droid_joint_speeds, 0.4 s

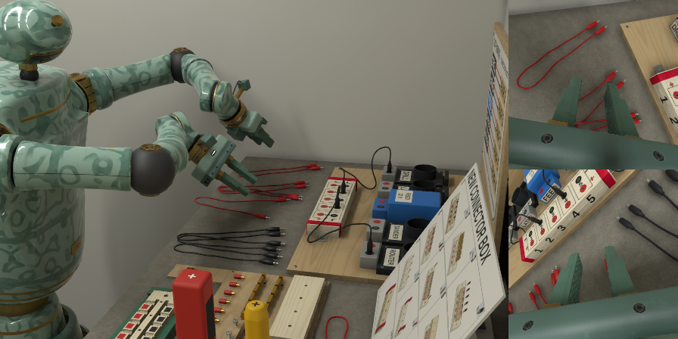R joints 96 -5 -93 95 74 -123 -4, 544 97 93, 80 -3 -60, -37 -81 -45, 28. L joints 112 46 -100 115 102 -133 -15, 563 305 132, 47 54 -69, 77 -63 3, 28. Torso joints 239. Base. Camera 720 -1242 625, -11 93 -34, 99 11 -3

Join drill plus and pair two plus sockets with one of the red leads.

[0.02, -0.33, -0.27, -0.44, 0.06, 0.01, -0.96, 0.74, -0.34, 0.12, 0.13, -0.26, -0.94, 0.54, -0.85, 0.74, 0.000, 0.000, 0.000, 0.000]
